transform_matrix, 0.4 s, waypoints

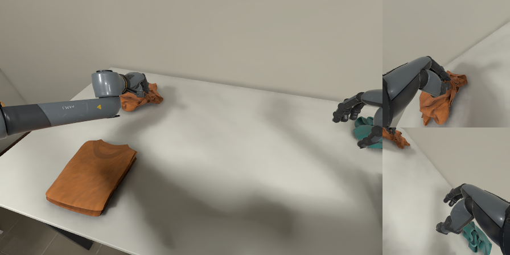R 468 -341 1003, 8 2 -100, 98 20 8, 59, tips 16 9 124, 27 85 125, 6 85 125, -16 85 121. L 739 252 878, 34 -6 -94, -93 10 -35, 0, tips 17 -44 121, 24 -58 125, 6 -57 124, -13 -51 121. Base. Head 5 45. Camera 131 7 1314, 70 6 -71, 9 -100 0
right matrix: -0.198 0.977 0.078 0.468 0.980 0.197 0.020 -0.341 0.004 0.080 -0.997 1.003; gripper: 0.059; thumb: 0.016 0.009 0.124; index: 0.027 0.085 0.125; middle: 0.006 0.085 0.125; ring: -0.016 0.085 0.121
left matrix: -0.116 -0.931 0.345 0.739 -0.993 0.102 -0.060 0.252 0.021 -0.350 -0.937 0.878; gripper: 0.000; thumb: 0.017 -0.044 0.121; index: 0.024 -0.058 0.125; middle: 0.006 -0.057 0.124; ring: -0.013 -0.051 0.121
base: 0.000 0.000 0.000
head: 0.088 0.786

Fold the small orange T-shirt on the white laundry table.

right matrix: -0.198 0.977 0.078 0.469 0.980 0.197 0.020 -0.340 0.004 0.080 -0.997 1.003
left matrix: -0.155 -0.923 0.351 0.737 -0.988 0.138 -0.073 0.239 0.019 -0.358 -0.933 0.946; thumb: 0.022 -0.070 0.107; index: 0.022 -0.037 0.116; middle: 0.006 -0.047 0.120; ring: -0.013 -0.050 0.121
head: 0.087 0.786
